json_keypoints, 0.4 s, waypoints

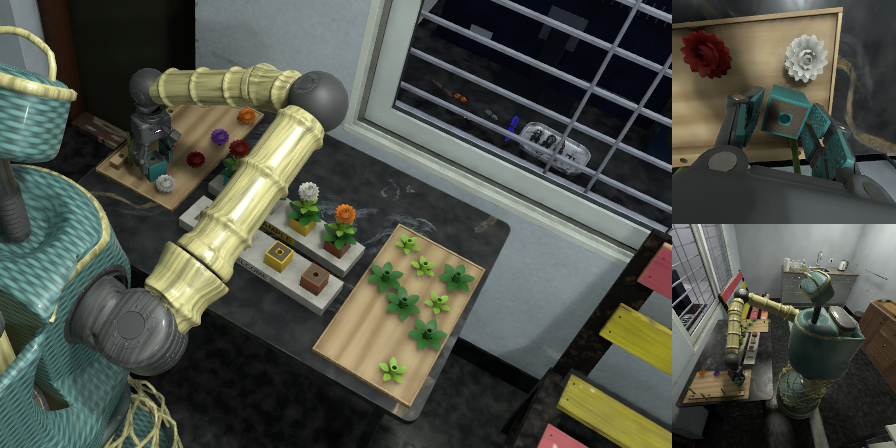R 583 176 63, -1 1 -100, -94 35 1, 59. Base. Camera -382 -664 1428, 60 20 -77, 48 -86 15
{"arm": {"points": [583.6, 174.9, 183.2, 619.8, 161.6, 62.8, 545.6, 189.6, 63.5]}, "base": [0.0, 0.0, 0.000]}

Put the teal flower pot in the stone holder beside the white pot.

{"arm": {"points": [582.1, 174.6, 176.3, 619.3, 161.4, 56.3, 545.2, 189.3, 56.3]}}
